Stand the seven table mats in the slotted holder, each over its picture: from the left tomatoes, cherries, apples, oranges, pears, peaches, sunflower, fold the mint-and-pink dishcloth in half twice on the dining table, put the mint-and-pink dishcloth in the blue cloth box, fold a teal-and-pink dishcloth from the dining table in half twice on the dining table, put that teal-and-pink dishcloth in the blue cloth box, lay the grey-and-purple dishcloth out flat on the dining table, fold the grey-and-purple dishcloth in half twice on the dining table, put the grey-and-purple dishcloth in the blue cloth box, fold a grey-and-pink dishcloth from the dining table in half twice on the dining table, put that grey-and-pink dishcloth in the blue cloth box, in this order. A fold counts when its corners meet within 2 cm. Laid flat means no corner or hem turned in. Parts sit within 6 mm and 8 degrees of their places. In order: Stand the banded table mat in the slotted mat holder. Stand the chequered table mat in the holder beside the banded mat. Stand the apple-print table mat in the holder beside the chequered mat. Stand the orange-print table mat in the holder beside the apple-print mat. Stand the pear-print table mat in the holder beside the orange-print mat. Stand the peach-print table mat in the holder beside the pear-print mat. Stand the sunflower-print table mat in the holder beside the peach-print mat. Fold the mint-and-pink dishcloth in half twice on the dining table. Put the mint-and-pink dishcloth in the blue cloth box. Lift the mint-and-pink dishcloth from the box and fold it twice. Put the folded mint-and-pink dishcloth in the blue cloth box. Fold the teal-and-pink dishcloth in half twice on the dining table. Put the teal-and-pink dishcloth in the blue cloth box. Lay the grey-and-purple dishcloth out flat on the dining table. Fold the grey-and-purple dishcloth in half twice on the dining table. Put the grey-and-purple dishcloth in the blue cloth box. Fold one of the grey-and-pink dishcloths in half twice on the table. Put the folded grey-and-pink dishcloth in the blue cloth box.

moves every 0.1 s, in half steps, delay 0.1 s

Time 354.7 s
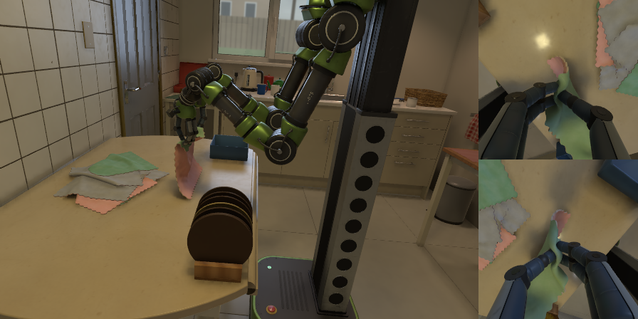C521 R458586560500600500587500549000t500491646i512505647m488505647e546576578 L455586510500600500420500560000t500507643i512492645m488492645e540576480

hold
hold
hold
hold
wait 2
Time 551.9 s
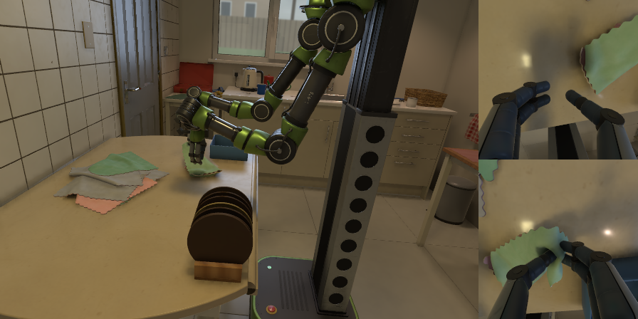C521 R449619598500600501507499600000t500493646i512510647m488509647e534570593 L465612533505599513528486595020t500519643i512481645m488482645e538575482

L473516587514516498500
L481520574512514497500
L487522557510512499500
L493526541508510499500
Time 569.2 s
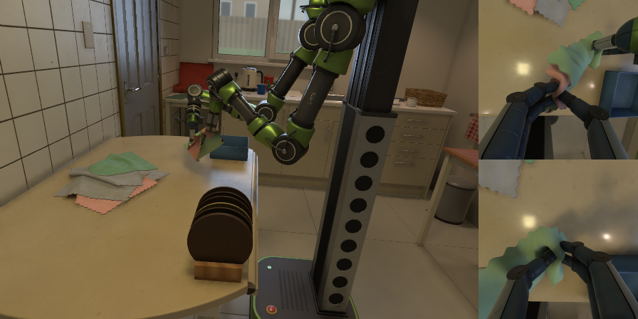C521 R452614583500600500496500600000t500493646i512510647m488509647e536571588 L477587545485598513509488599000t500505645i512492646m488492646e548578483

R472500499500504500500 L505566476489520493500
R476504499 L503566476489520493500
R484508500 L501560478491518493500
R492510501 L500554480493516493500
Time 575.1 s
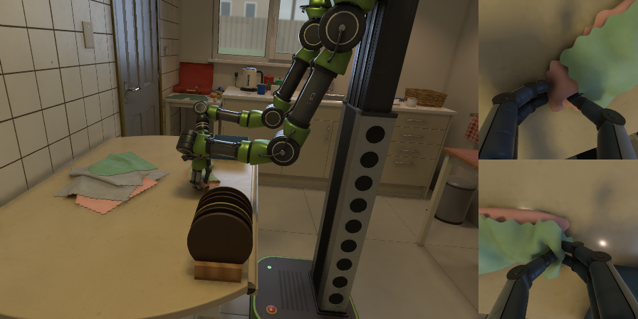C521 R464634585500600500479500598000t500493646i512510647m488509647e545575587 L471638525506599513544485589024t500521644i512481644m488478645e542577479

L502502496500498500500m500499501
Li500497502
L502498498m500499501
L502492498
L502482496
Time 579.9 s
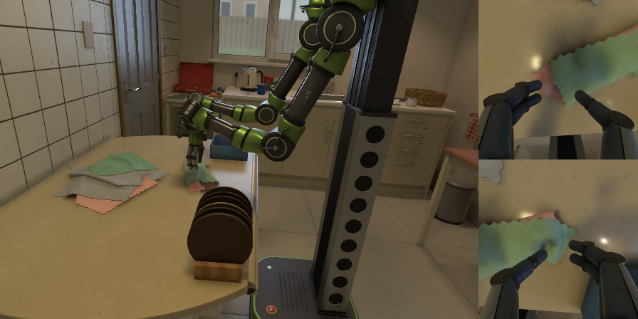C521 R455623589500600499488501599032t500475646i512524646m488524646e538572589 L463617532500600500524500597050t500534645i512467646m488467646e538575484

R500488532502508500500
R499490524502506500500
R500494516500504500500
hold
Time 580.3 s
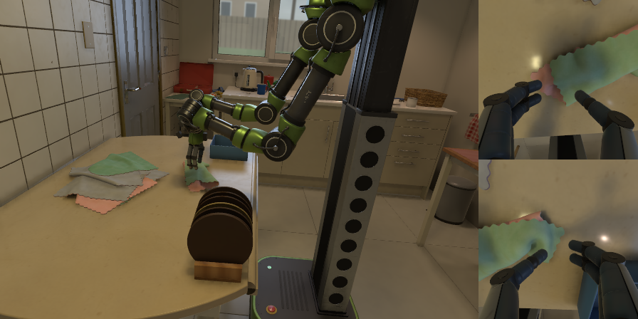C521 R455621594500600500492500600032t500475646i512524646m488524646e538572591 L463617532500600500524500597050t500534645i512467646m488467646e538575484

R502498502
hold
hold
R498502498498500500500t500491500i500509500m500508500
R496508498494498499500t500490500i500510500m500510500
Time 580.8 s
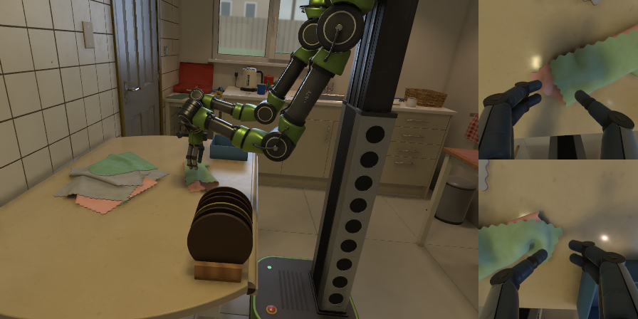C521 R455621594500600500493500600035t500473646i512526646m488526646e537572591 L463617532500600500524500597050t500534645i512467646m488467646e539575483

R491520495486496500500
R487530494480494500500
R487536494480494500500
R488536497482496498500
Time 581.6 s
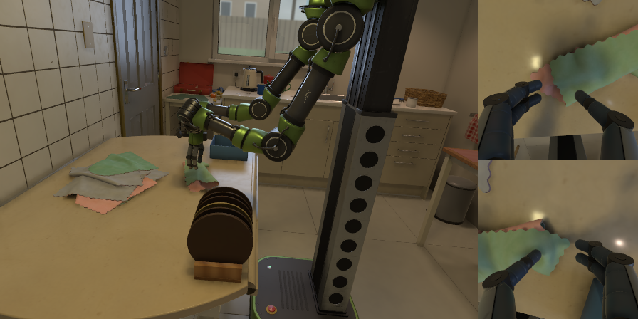C521 R451631593502599485488515598052t500465645i512534646m488534646e531568595 L463617532500600500524500597050t500534645i512467646m488467646e539575483

R502524498
R502524498
R502520498
R502514498
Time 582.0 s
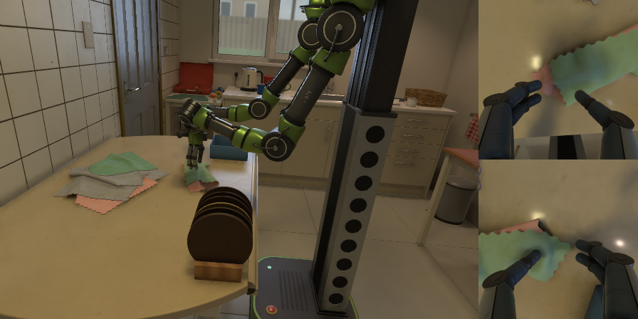C521 R451636593502599485488515598052t500465645i512534646m488534646e530568595 L463617532500600500524500597050t500534645i512467646m488467646e539575483

R502510500
R502508500
hold
R502502498
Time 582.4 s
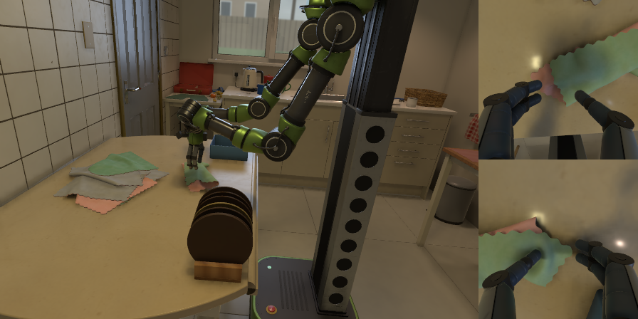C521 R451637593502599485488515598052t500465645i512534646m488534646e530567595 L463617532500600500524500597050t500534645i512467646m488467646e539575483

hold
Rm500500501
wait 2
R503502490492500499500t500505500i500495500m500495500
R504504484486500498500
R504504482482500498500t500505500m500495500
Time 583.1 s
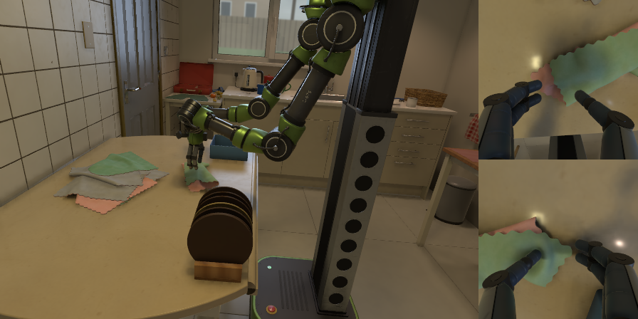C521 R451637592502599484488517598049t500467646i512532646m488534646e529567595 L463617532500600500524500597050t500534645i512467646m488467646e538575484

R504504482482500498500t500505500i500495500
R506506485480500498500t500505500i500495500m500496501
R506508483478500497500t500505500m500501501
R506508485474500497500t500505500i500496500
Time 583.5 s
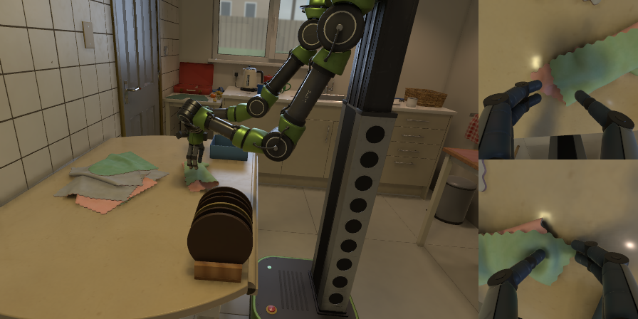C521 R451637591503597475488526596039t500473646i512526646m488533646e527566597 L463617532500600500524500597050t500534645i512467646m488467646e538575484

R506510483470500496500t500505500i500496500
R506514483464500496500t500505500i500496500m500501501 L500500498
R508516481462500495500t500505500i500496500
R508516483470500496500t500505500i500496500
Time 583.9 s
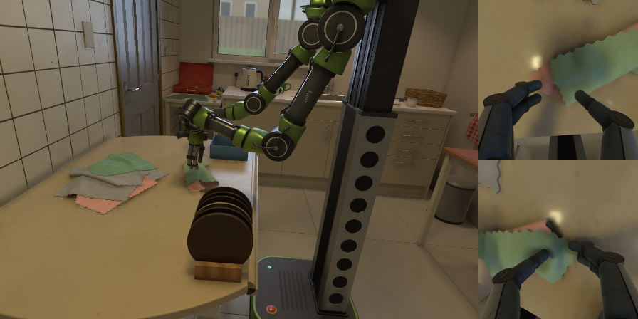C521 R451636589505592460489540591032t500479646i512522646m488534644e522561601 L464617532500600500524500597050t500534645i512467646m488467646e538575484

R510512485t500505500i500496500m500504503
Rt500505500i500496501
R510510485t500505500i500496501
R510510487494500499500t500505500i500495500
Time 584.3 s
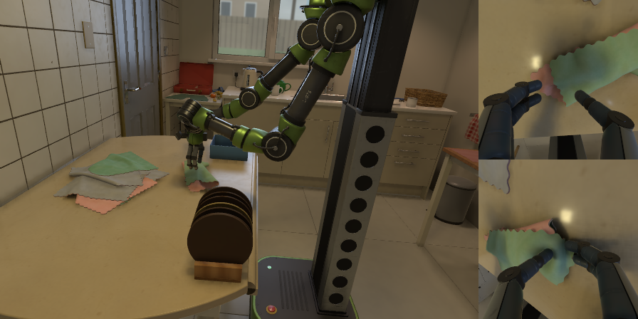C521 R451636589506588453489548587022t500485646i512517647m488530643e519559603 L463617532500600500524500597050t500534645i512467646m488467646e538575484

Rt500505500i500494500
Rt500505500i500494500
Rt500505500i500495500
Rt500505500i500494500
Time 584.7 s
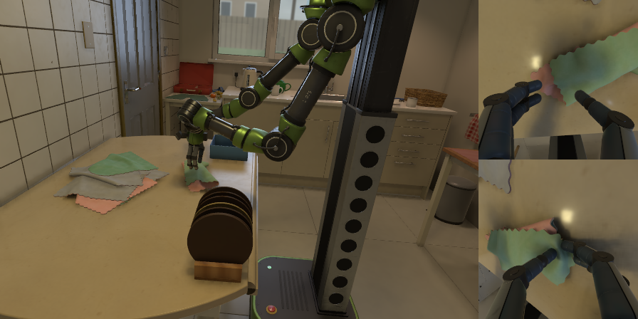C521 R451636588506588452489548587013t500491646i512511647m488530643e519558603 L463617532500600500524500597050t500534645i512467646m488467646e538575483

Rt500505500i500494500
Rt500506500i500494500
Ri500492499
Rt500504498i500495498m500503503
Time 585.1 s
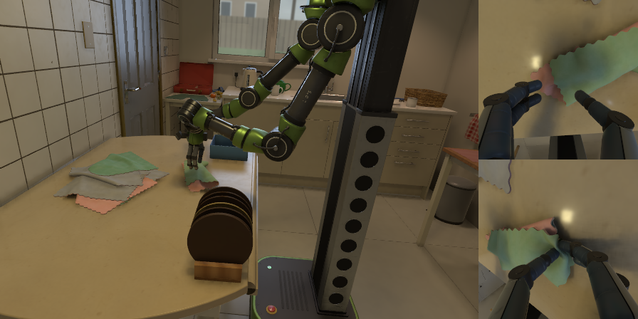C521 R451636588506588452489548587008t500494647i512509649m488530643e519558603 L463617532500600500524500597050t500534645i512467646m488467646e538575484

Rt500513493i500487494m500495502
Rt500521488i500481491m500488501
R507502491t500525484i500477488m500485499
R502492496t500524485
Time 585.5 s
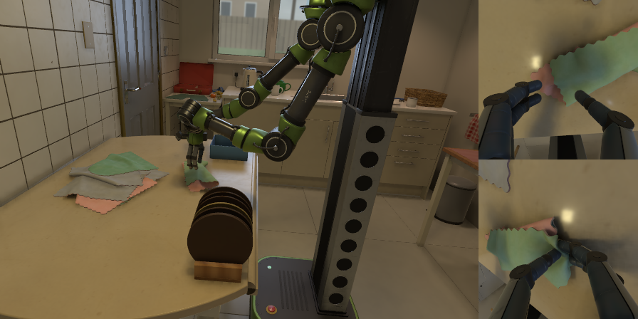C521 R452637588506587451489549586000t500497645i512508648m488520643e519558603 L463617532500600500524500597050t500534645i512467646m488467646e538575483

R502488500t500523486i500476489
R500488502
Ri500476488
R502492500i500475488m500496499
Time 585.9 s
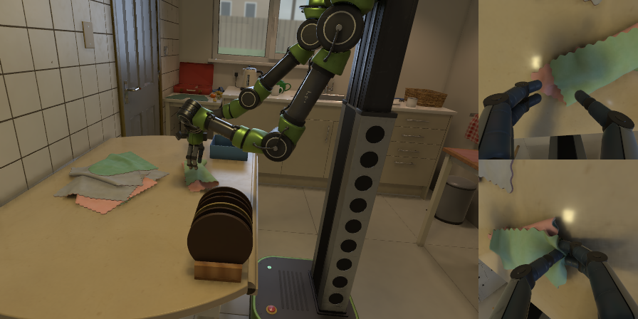C521 R451636588506587451490550586000t500499645i512508648m488516643e519558603 L463617532500600500524500597050t500534645i512467646m488467646e539575483

R502494498
hold
hold
R502496498
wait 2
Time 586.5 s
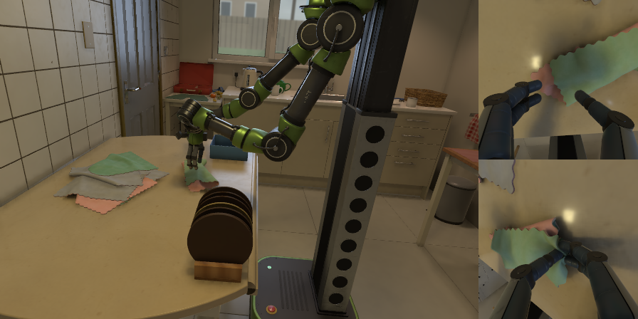C521 R451635588506587450490550586000t500499645i512508648m488516643e519559603 L463617532500600500524500597050t500534645i512467646m488467646e539575483

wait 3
R502498496
hold
hold
R504494497
R504492497502500500500
R504488497504502500500
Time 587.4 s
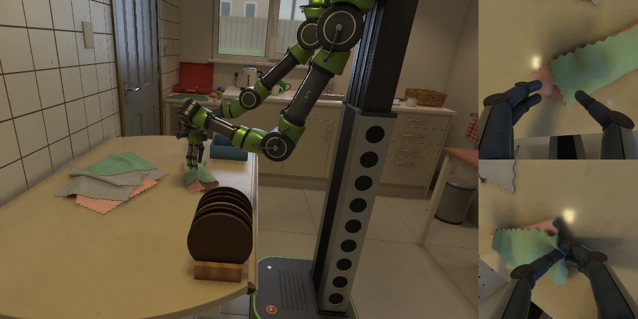C521 R451634588506587451490550586000t500499645i512508648m488516643e520559603 L463617532500600500524500597050t500534645i512467646m488467646e539575483

R502484496
R503478494506502501500
R503474494508502501500
R505474495508502501500
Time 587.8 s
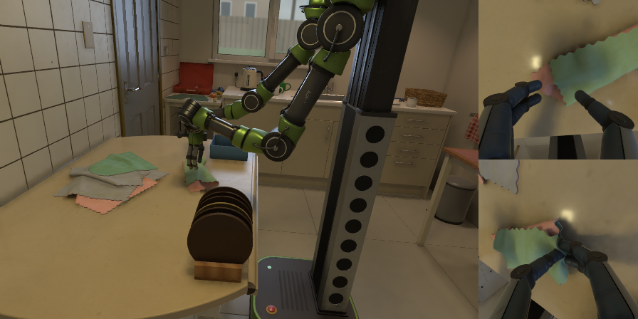C521 R452632587505588454490547588000t500499645i512508648m488516643e524563601 L463617532500600500524500597050t500534645i512467646m488467646e539575483

R505472495510502501500
R505468493512504501500
R505462493514506502500
R507460491516506502500
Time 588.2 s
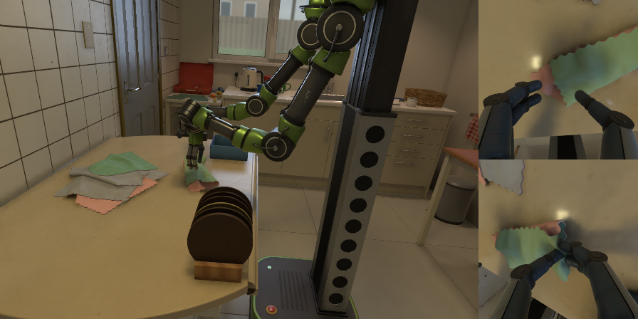C521 R452627587504591460492541591000t500499645i512508648m488516643e529567598 L463617532500600500524500597050t500534645i512467646m488467646e539575483

R507458491518506502500
R507462491518506502500
R505466493516506502500
R505476495512506501500
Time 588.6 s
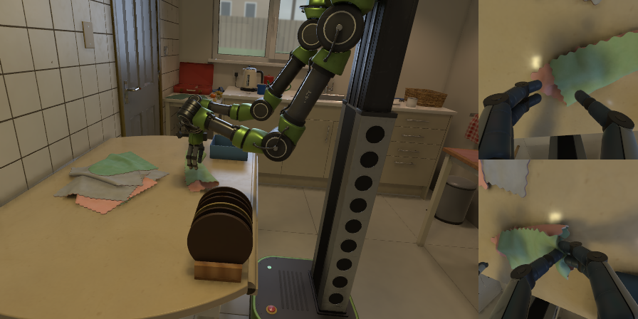C521 R453620586501595469495531595000t500499645i512508648m488516643e534570594 L463617532500600500524500597050t500534645i512467646m488467646e539575483

R502482496
R502490498504502498500
R502494498
hold
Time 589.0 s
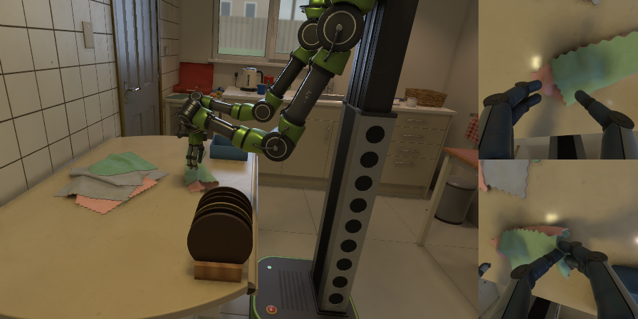C521 R453618585501596473497527596000t500499645i512509648m488516643e535570594 L463617532500600500524500597050t500534645i512467646m488467646e539575483

hold
hold
L502502496504500498500
L505506493510502497500
L506516487519506494500
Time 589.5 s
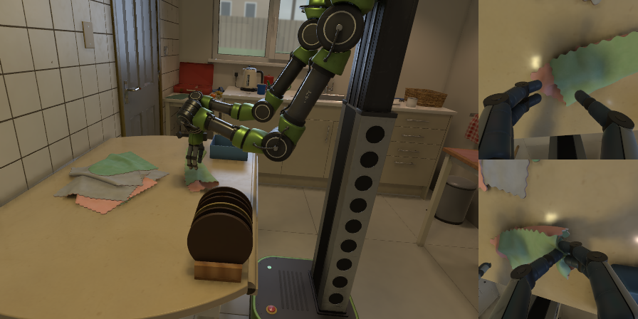C521 R453618585501596473497527596000t500499645i512509648m488516643e535570594 L463617532501600502525497597050t500534645i512467646m488467646e539575483

L506522483527508491500
L507528479533510490500
L509532479538512488500
L509534479540512489500
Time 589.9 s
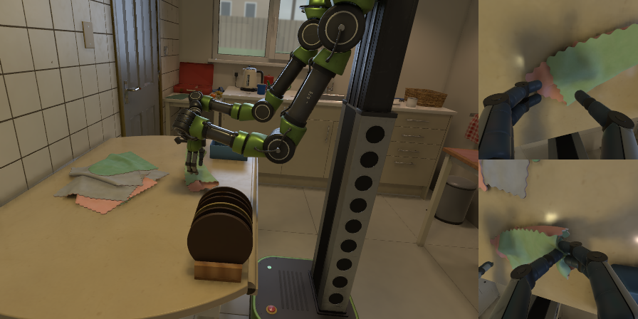C521 R453618585501596473497527596000t500499645i512509648m488516643e535570594 L464622529507598520529479593050t500534645i512467646m488467646e539576479

L509532479538512488500
L506532481533510490500
L506530485525508491500
L503528490517504494500
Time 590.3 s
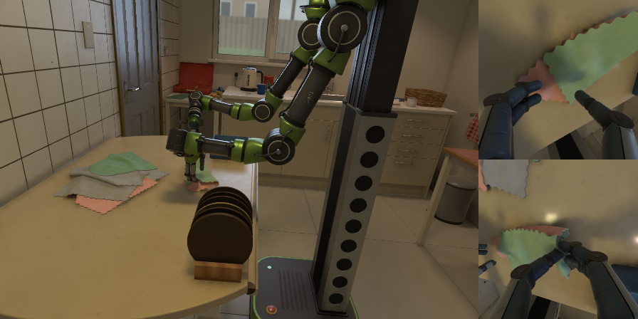C521 R453618585501596473497527596000t500499645i512509648m488516643e535570594 L466628526516590540533457584050t500534645i512467646m488467646e537575477

L503526494510502497500
L502524498506500499500
L502522498504500498500
L502518498
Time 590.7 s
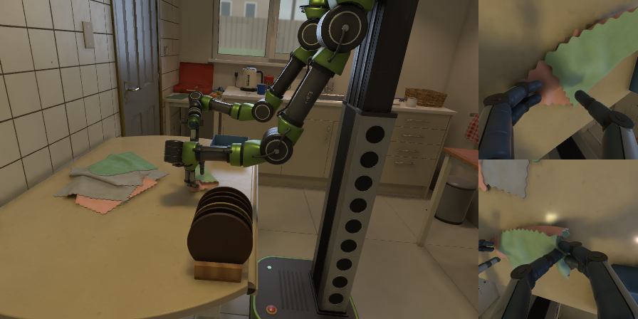C521 R453618585501596473497527596000t500499645i512509648m488516643e535570594 L466632526517588543533453582050t500534645i512467646m488467646e535574476

L500514498
L502510498
L502508500
L502506500
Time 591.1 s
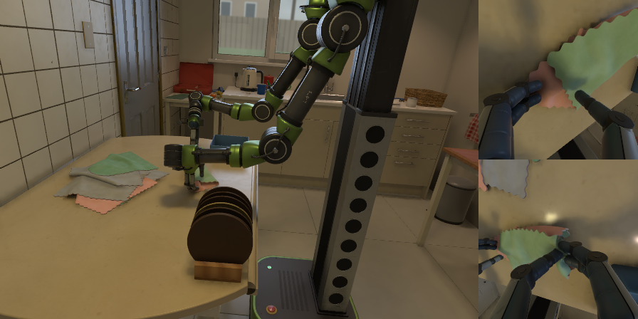C521 R453618585501596473497527596000t500499645i512509648m488516643e535570594 L466634526518588544533453582050t500534645i512467646m488467646e534574476

L502506500
L502504498
L502504498m500500501
hold
Li500498501
Lm500498501
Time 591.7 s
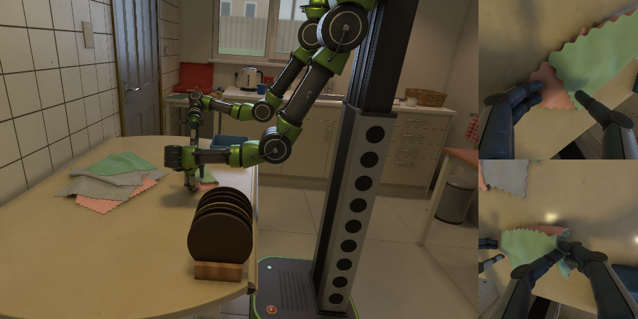C521 R453618585501596473497527596000t500499645i512509648m488516643e535570594 L466635526517588543533453582048t500534645i512469646m488468646e534574476

hold
Li500497501m500497501
hold
R502498502 Li500496501m500497501
R502496504 Lm500496501
R501492508502502502500
R501488512 Li500496501
R500486516504502500500 Li500495501m500496501
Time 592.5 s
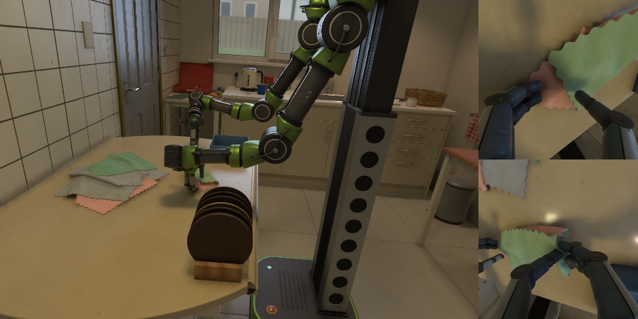C521 R453618586501596473497527596000t500499645i512509648m488516643e535570594 L466635526517588543533453582049t500534645i512468647m488468646e534574476

R500486518
R500486518504502500500 Lm500495501
R500486518504502500500
R500486518504502500500
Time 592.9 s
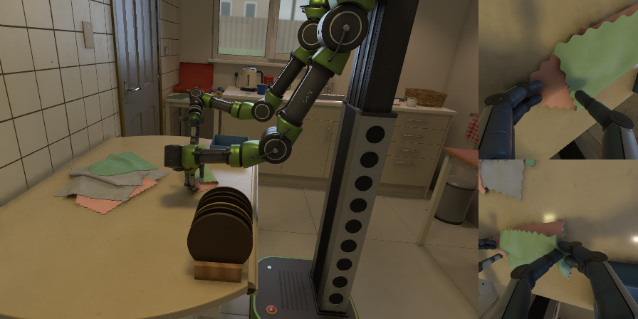C521 R453615590500597475498525597000t500499645i512509648m488516643e535570595 L466635526517588543533453582049t500534645i512468647m488468647e534574476

R500486518504502500500
R500486518504502500500 Li500494500m500495501
R500486518504502500500
R500486518 Lm500494501
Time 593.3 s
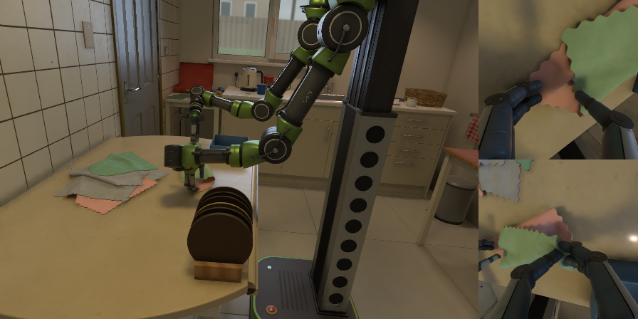C521 R452613593500597477499523597000t500499645i512509648m488516643e534570596 L466635526517588543533453582049t500534645i512468646m488468647e534574476

R500486516504502500500 Li500494501
R499488512
R499492508
R500494504 Li500495501m500494501
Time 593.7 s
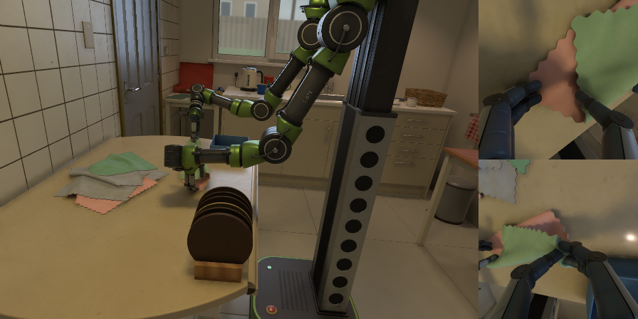C521 R452611596499598479500521598000t500499645i512509648m488516643e534569596 L466635526517588543533453582050t500534645i512467646m488467647e534574476

hold
R502498500
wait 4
Lm500493501
hold
Li500495502
hold
